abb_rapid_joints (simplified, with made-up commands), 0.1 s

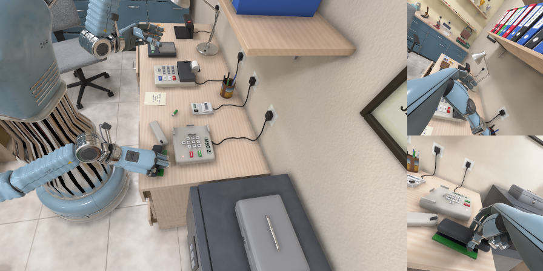R joints 5 35 -17 125 13 -57 43, 484 -148 47, -1 26 -97, 100 2 0, 35, tips 16 64 127, 26 116 127, 7 116 127, -9 65 58, -22 62 51. L joints 137 30 -134 143 81 -103 -89, 447 236 331, 97 12 -23, 16 -97 16, 108, tips 16 -23 126, 25 -155 127, 7 -155 127, -11 -156 122, -28 -156 103. Torso joints 271. Camera 622 -536 759, 5 61 -79, 99 7 11
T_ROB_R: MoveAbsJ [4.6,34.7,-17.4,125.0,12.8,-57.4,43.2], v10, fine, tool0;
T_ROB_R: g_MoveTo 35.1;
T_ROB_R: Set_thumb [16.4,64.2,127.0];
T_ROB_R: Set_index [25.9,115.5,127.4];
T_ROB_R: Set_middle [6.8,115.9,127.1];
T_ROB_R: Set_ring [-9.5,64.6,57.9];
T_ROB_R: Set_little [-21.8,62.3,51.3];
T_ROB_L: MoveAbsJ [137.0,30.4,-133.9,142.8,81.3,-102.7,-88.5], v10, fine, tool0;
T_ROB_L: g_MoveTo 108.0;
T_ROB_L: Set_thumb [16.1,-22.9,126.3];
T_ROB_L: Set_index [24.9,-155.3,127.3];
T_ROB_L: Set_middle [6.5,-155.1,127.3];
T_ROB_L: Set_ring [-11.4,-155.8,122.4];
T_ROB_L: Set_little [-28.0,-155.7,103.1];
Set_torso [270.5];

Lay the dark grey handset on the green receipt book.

T_ROB_R: MoveAbsJ [5.0,35.5,-17.1,123.5,15.9,-56.1,42.9], v60, fine, tool0;
T_ROB_R: g_MoveTo 20.4;
T_ROB_R: Set_thumb [17.4,78.6,124.9];
T_ROB_R: Set_index [24.6,104.1,125.4];
T_ROB_R: Set_middle [6.5,105.1,125.1];
T_ROB_R: Set_ring [-9.7,64.9,57.8];
T_ROB_R: Set_little [-21.2,62.3,51.1];
